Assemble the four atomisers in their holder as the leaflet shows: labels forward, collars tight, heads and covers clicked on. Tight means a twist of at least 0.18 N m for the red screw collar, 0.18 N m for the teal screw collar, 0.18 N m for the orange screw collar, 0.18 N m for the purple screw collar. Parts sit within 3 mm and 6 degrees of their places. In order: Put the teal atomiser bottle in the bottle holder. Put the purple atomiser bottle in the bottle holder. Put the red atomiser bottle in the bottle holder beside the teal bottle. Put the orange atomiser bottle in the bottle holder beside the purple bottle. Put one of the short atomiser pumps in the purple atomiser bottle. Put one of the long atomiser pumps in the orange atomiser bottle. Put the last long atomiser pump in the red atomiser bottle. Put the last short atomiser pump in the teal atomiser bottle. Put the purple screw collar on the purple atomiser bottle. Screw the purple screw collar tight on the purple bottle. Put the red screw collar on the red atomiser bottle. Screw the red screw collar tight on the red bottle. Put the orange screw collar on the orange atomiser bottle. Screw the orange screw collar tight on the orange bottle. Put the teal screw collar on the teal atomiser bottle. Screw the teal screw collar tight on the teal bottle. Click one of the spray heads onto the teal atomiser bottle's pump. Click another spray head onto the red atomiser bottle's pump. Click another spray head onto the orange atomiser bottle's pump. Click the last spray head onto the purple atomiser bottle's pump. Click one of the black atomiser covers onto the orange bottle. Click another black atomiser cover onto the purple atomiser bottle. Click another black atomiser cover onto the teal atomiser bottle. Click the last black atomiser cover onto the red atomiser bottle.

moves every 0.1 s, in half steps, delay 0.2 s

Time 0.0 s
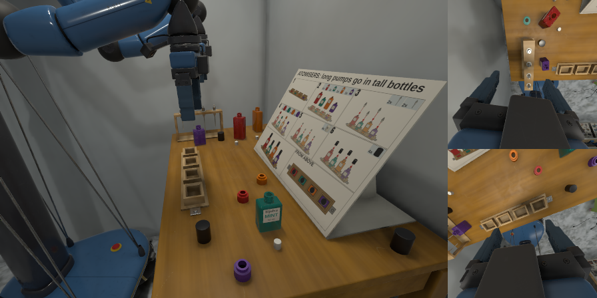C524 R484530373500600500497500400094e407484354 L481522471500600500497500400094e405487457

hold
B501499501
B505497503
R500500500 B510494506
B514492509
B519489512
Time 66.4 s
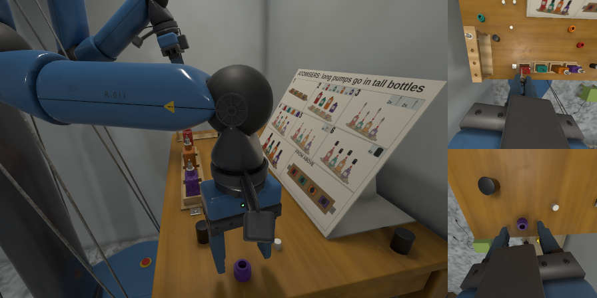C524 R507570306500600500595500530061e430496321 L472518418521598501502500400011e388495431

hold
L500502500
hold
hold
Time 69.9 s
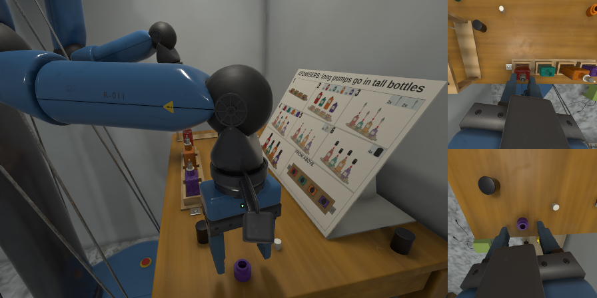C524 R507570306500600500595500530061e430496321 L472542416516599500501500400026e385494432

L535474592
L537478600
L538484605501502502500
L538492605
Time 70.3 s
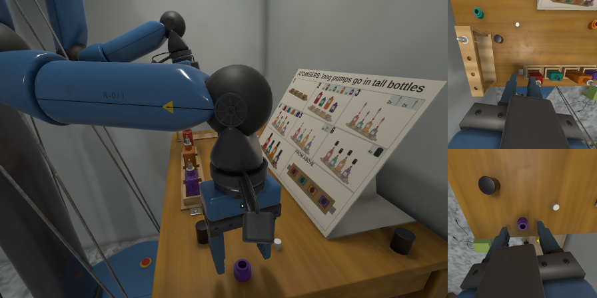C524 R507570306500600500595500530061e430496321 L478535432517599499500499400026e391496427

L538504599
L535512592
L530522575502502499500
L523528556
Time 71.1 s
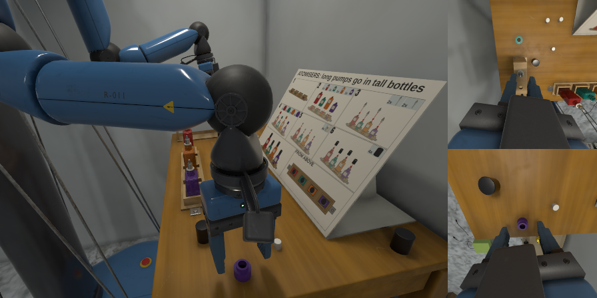C524 R507570306500600500595500530061e430496321 L491539467516599499498499400026e412496432

hold
hold
L500500500
hold
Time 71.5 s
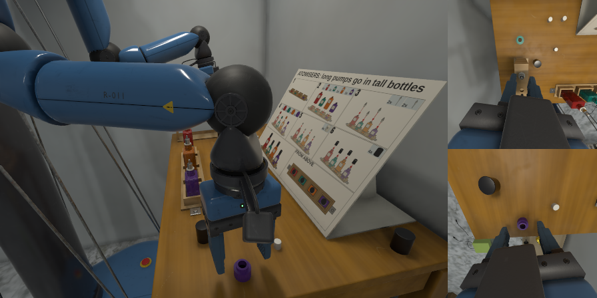C524 R507570306500600500595500530061e430496321 L492541467516599500498500400026e412496432

hold
L500520500
L501538502
L501538502
L500528500
hold
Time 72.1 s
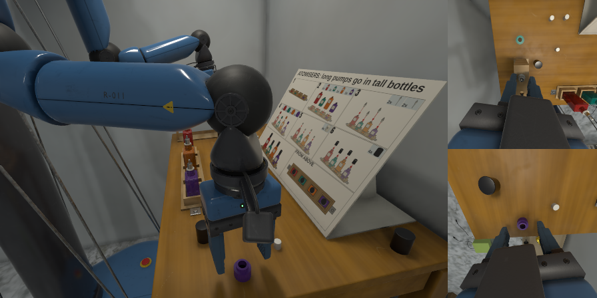C524 R507570306500600500595500530061e430496321 L492545467516599500498500400026e411496432

L497502500
hold
L500500500
L500500500500500500474
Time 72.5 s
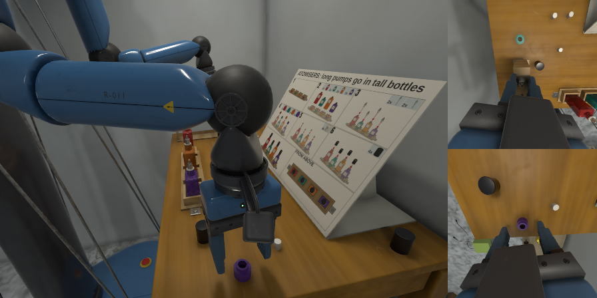C524 R507570306500600500595500530061e430496321 L492549467516599500498500400026e411496431

hold
hold
hold
hold
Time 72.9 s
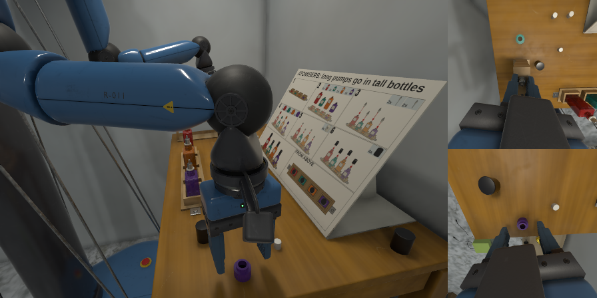C524 R507570306500600500595500530061e430496321 L492549467516599500498500400013e411496431

hold
L500496500
L500478500
L500454500
L500432500
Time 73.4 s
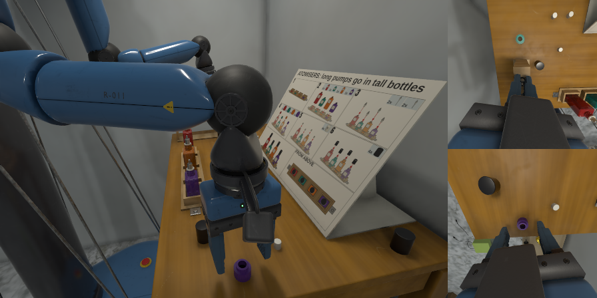C524 R507570306500600500595500530061e430496321 L491548467516599500498500400011e411496431

L499420498
L497426490
L495442474
L488460449
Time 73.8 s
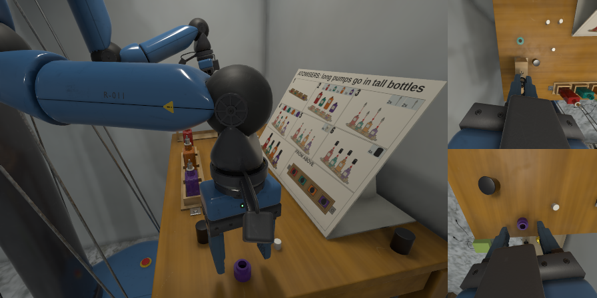C524 R507570306500600500595500530061e430496321 L491533467516599500499500400011e412496432

L480472422
L476480400
L473486387
L473494382497502500500
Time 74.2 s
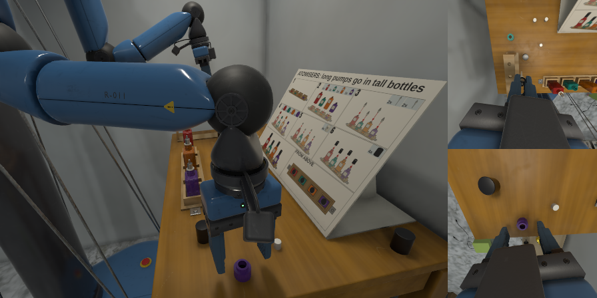C524 R507570306500600500595500530061e430496321 L488524453516599500499501400011e410496430

L471500381
L473508382498502501500
L474516381
L475522386497502500500
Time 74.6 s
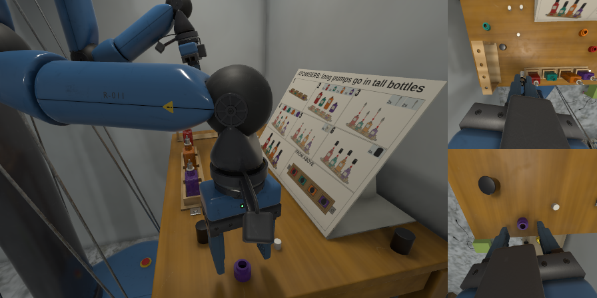C524 R507570306500600500595500530061e430496321 L482523427516599500498501400011e400497428

L477528391
L480534409
L485536428
L493536458
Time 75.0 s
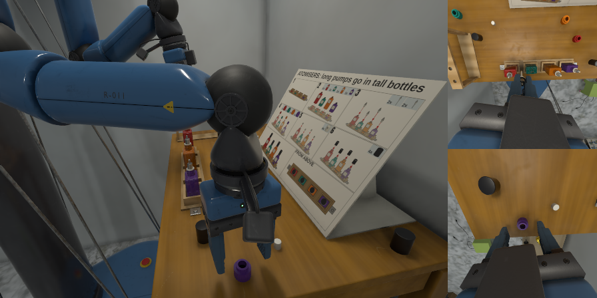C524 R507570306500600500595500530061e430496321 L476528403516599500497501400011e397496431

L498534484
L499522496
L499508498
hold
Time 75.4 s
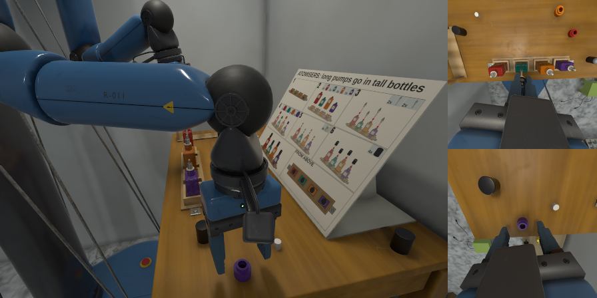C524 R507570306500600500595500530061e430496321 L475536395516599499497500400011e397496432

hold
hold
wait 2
L501518502
L501538502
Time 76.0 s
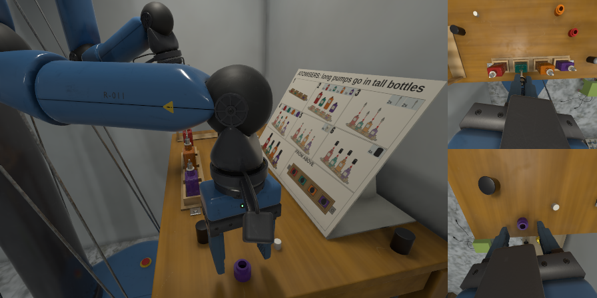C524 R507570306500600500595500530061e430496321 L475536395516599499497500400011e396496432

L498550501
L498552501
L498548501
L500542500
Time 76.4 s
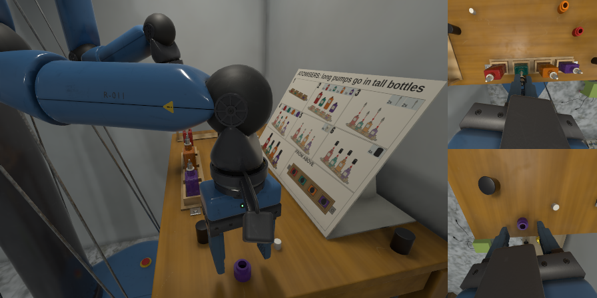C524 R507570306500600500595500530061e430496321 L475543395516599499497500400011e395496433

L500534500
L500526500
L498520501
L500514500
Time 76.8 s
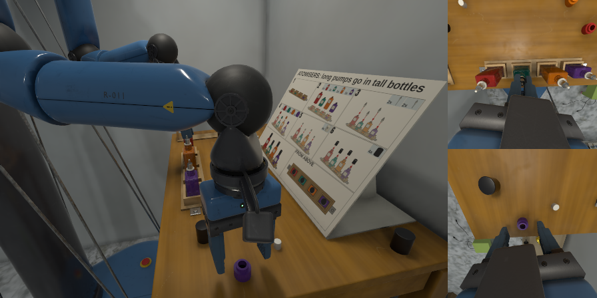C524 R507570306500600500595500530061e430496321 L475553396516599499497500400011e395496433

hold
hold
hold
L498500501500500500515
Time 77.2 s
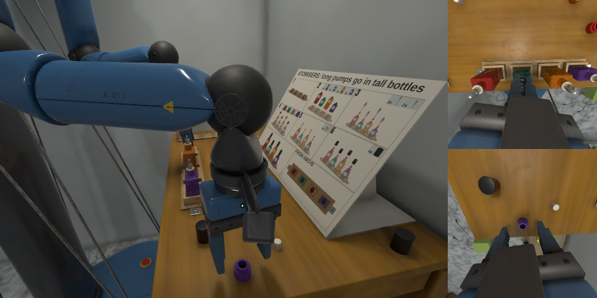C524 R507570306500600500595500530061e430496321 L475556396516599499497500400011e395496433

hold
hold
hold
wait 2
L502488499
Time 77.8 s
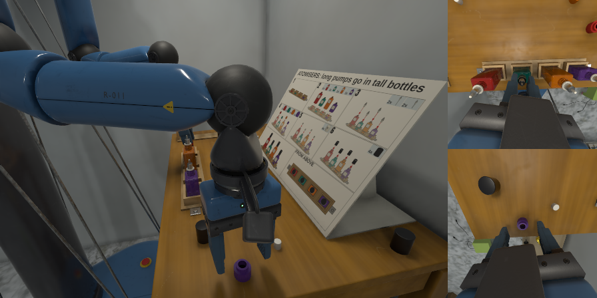C524 R507570306500600500595500530061e430496321 L475556396516599499497500400026e394496433

L502466499
L505452509500498500500
L508450527500494503500
L515456552501488504500
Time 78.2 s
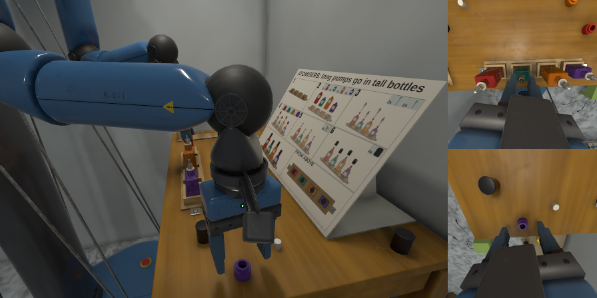C524 R507570306500600500595500530061e430496321 L475551396516599499497500400026e395496433

L523464579501482504500
L524474600499476506500
L521486615500472507500
L510496621500470507500
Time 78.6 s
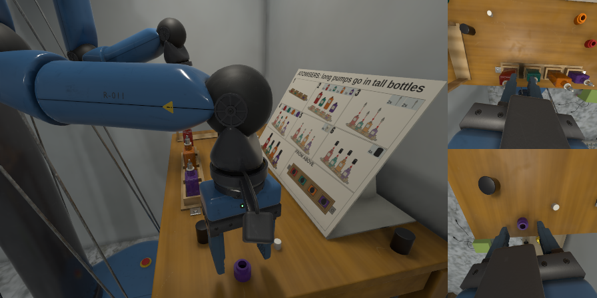C524 R507570306500600500595500530061e430496321 L479542409513599500508499400026e395496431

L501504623499470508500
L497508624499468508500
L494510623500468507500
L494508620500472507500
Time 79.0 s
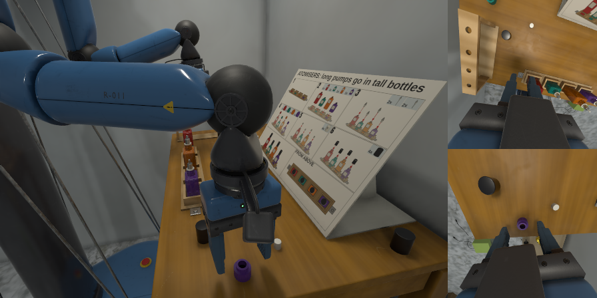C524 R507570306500600500595500530061e430496321 L481542436507600501530498405026e398496428

L496506619500474507500
L497504611499478506500
L499502597498484504500
L500500576500490503500
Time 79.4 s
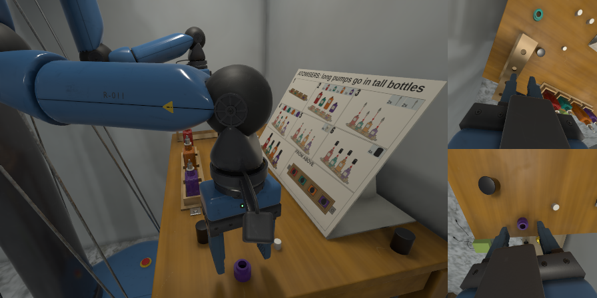C524 R507570306500600500595500530061e430496321 L480543462502600500550499413026e406497429

L501500554
L502500532503498500500
L501500512
hold
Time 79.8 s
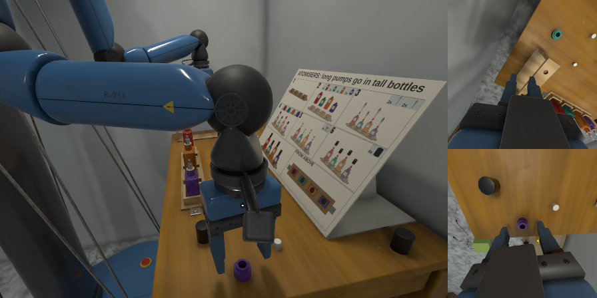C524 R507570306500600500595500530061e430496321 L480544477500600499555499416026e413496434

hold
R500518500500498500480
R500536500
R500536500
